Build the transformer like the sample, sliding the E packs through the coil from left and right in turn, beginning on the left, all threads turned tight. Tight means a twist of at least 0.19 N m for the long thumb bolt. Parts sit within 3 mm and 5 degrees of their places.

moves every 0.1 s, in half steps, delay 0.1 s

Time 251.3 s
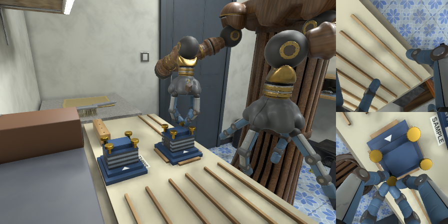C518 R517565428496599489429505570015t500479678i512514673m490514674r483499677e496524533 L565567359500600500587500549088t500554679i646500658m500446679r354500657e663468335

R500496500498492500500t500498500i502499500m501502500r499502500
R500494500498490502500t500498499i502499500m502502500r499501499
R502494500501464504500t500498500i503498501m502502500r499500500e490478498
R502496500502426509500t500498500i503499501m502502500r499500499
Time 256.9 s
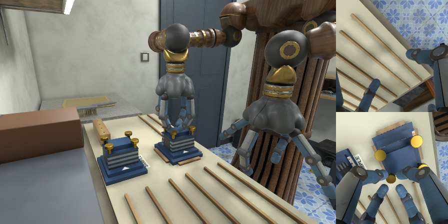C518 R508560404501600502590500455032t500474679i526500679m500526679r475500679e494486506 L565567359500600500587500549088t500554679i646500658m500446679r354500657e663468335

R502506502503408496500e507498485
R502506502501408496500
R500504502501410496500e507500487
R502504502501410494500
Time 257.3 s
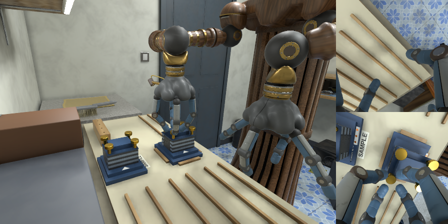C518 R508561404502600505597497524032t500474679i526500679m500526679r475500679e495486504 L565567359500600500587500549088t500554679i646500658m500446679r354500657e663468335

R502502502501408494500e507498485
R502502502502408492500
R500500502502410492500e507494485
R502502502502410492500
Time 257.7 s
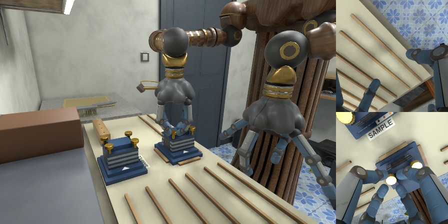C518 R508562404503600508559492581032t500474679i526500679m500526679r475500679e496485502 L565567359500600500587500549088t500554679i646500658m500446679r354500657e663468335

R501500504499424494500
R501500504499460496500
Rt500504500i496500500m500496500r504500500
R502504502500500500500t500509500i490500500m500490500r510500500
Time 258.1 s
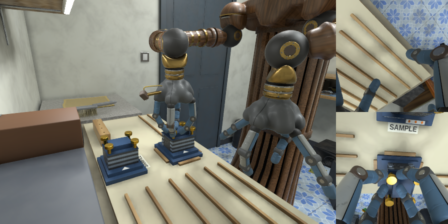C518 R508563404503600510518490598032t500475679i526500679m500526679r475500679e497486502 L565567359500600500587500549088t500554679i646500658m500446679r354500657e663468335

R502506502t500511500i488500500m500489500r511500500
R502504502500504500500t500501499i498500498m500497498r503500498
R501502504502520502500t500503495i494499493m500495494r506499494e503496493
R501502506503556507500t500507493i488499490m500489491r511499491
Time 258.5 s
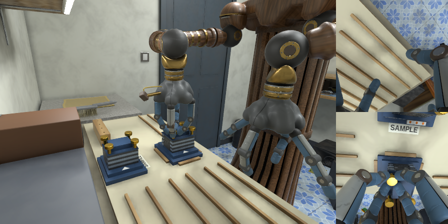C518 R508564404503599510521490597022t500479679i521501680m500520679r480501679e497485501 L565567359500600500587500549088t500554679i646500658m500446679r354500657e663468335

R501498504502584509500t500506496i490500494m500492494r509499494
R501496504502592509500t500507497i490500495m500492496r509499495e505506497
R501496504502592509500
R501496504502594509500t500507496e503498493
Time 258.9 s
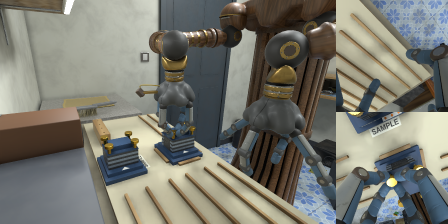C518 R508564404503599510579492560020t500479678i521500677m500519677r481500677e497487501 L565567359500600500587500549088t500554679i646500658m500446679r354500657e663467335

R501496504502594509500
R501496506502592509500
R501496506504592509500e505504493
R501496506504594509500
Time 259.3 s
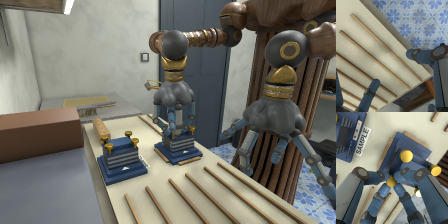C518 R508564404503600509600497502020t500479677i520499677m500518677r481500677e497487502 L565567359500600500587500549088t500554679i646500658m500446679r354500657e663468335

R501496506504594509500e503498493
R501496506502592509500
R501496506504592509500
R501498506504594509500m500493496r511497494e506502491
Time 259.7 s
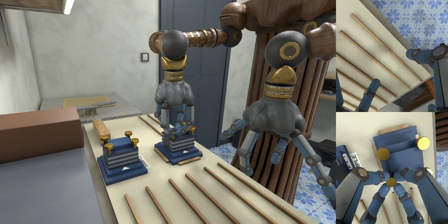C518 R508564404503600509577503436020t500479677i520500677m500519677r480501677e497488502 L565567359500600500587500549088t500554679i646500658m500446679r354500657e663468335

R501498506504594509500
R501498506502592509500
R503498507502592509500e503504493
R503498507504594509500r511496494
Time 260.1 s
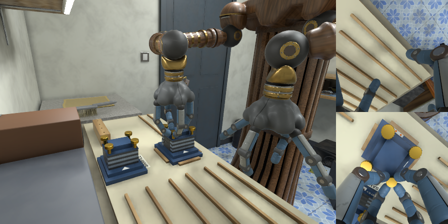C518 R508564404503600509507509401020t500480677i519500677m500519676r480501677e497488502 L565567359500600500587500549088t500554679i646500658m500446679r354500657e663468335

R503498507504594509500
R503498507504592509500e505506493
R503498507502592509500
R503498507502592509500e503504493
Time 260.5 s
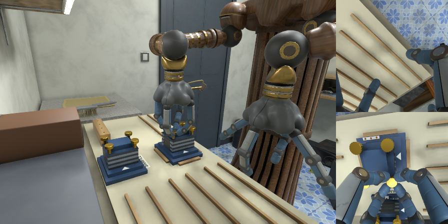C518 R508564404503600509447509416020t500480677i519500677m500520677r480500677e497489502 L565567359500600500587500549088t500554679i646500658m500446679r354500657e663468335

R503498507502592509500
R503498505504594509500
R503498505505594507500r511497494e508508491
R503498505502592509500
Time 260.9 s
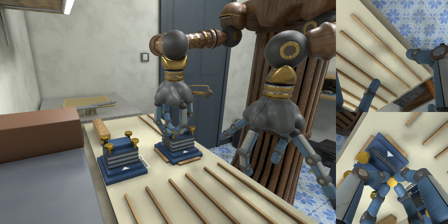C518 R508564404503600510404505472020t500480676i519500676m500520677r480500677e497491502 L565567359500600500587500549088t500554679i646500658m500446679r354500657e663468335

R503498507502592509500e503504494
R503498507502592509500r511498494
R503498505502594509500m499491496
R503498505504594509500i491500495e506504491
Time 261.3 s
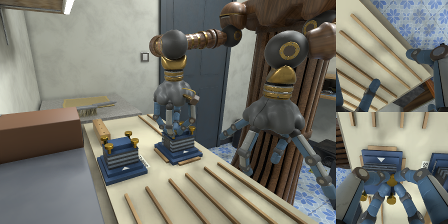C518 R508564404503600509409499541020t500480676i520500677m501520677r481500677e497492502 L565567359500600500587500549088t500554679i646500658m500446679r354500657e663468335

R503498505503582507500
R503498505503562507500
R503498505501548504500
R503498505501544504500
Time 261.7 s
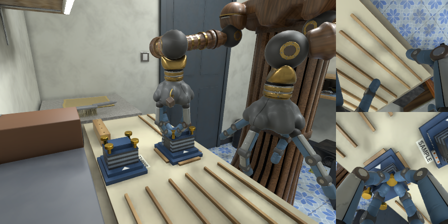C518 R508564404503600510445493583020t500480676i520500677m501520677r481499677e498493502 L565567359500600500587500549088t500554679i646500658m500446679r354500657e663468335

R503498505501542504500e508518491
R503498505502532502500e514540490
R503498505502516502500
hold
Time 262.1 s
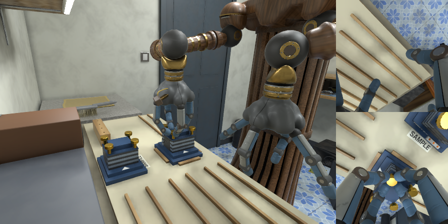C518 R508564404503600509470492595020t500480676i520500677m501519677r481499677e499499502 L565567359500600500587500549088t500554679i646500658m500446679r354500657e663468335

hold
R503498505500496500500t500505498i492501496m498493496r508500495
R503496505500492498500t500502500i497500499m499497499r503500499
R503494505500490498500t500499500i501500500m500501500r499500500
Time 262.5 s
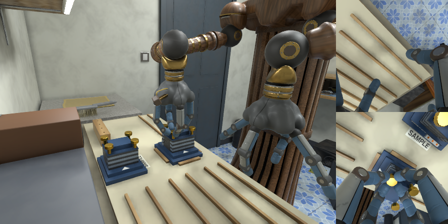C518 R508564404502600509470492595020t500480677i520500677m500519677r481499677e499499502 L565567359500600500587500549088t500554679i646500658m500446679r354500657e663468335

R504492503500484498500r499500500
R504494503499454496500t500500499e493452493
R502496502497424493500e491436492
R499496504498410491500e497462493
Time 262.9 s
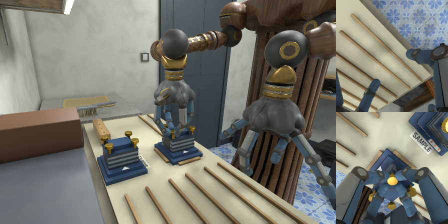C518 R508563404502599510439494579023t500478677i523500677m500520677r480499677e497491502 L565567359500600500587500549088t500554679i646500658m500446679r354500657e663468335

R502498502498408489500
R500500502498408491500e503498494
R502498502496408491500i498499499
R502498502498408489500i498499499e503494494
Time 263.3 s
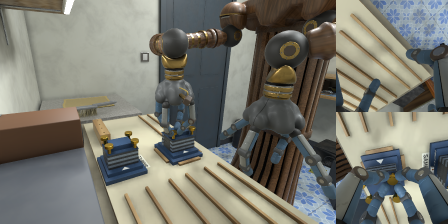C518 R508563404502600510402500520023t500478677i522500677m500521677r480499677e497489502 L565567359500600500587500549088t500554679i646500658m500446679r354500657e663468335

R502498502498408489500m501500500
R502498502498408491500e503496494
R501500504498408491500
R501498504498408491500i499499499m501499499e503498494
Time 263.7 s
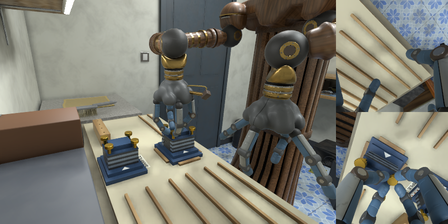C518 R508563404503599510413507452024t500478677i522499677m500522678r480499677e497488501 L565567359500600500587500549088t500554679i646500658m500446679r354500657e663468335

R502498502498408491500
R502498502498408491500m501498499e503494494
R501498504498408491500
R501498504498408491500i500501501
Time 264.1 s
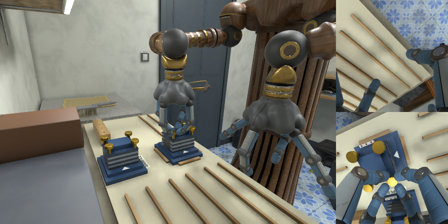C518 R508563404502599510457510410024t500478677i521499676m501522677r479499677e497487501 L565567359500600500587500549088t500554679i646500658m500446679r354500657e663468335

R502498502498408489500m501497499e505500495
R502498502498408491500
R502498502498408491500e503496494
R503500505498408491500
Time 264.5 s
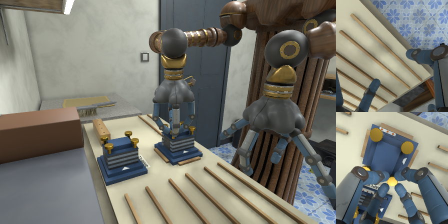C518 R508563404503599510535508407023t500478677i521500677m501521677r479499677e497486501 L565567359500600500587500549088t500554679i646500658m500446679r354500657e663468335

R502496502498408491500e503498494
R501498504498408491500
R501498504498408491500e503496494
R501498504498408491500m500497499r502501499
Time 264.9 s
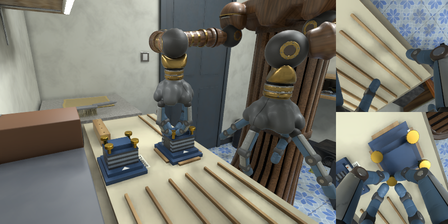C518 R508563404503599510583503445023t500478677i521500677m501521677r478498677e497486501 L565567359500600500587500549088t500554679i646500658m500446679r354500657e663468335

R502498502498408491500r502502499
R502500502498410491500e503498494
R501500504496408491500m500499499r502502499
R501498504496408491500t500501500r502501499
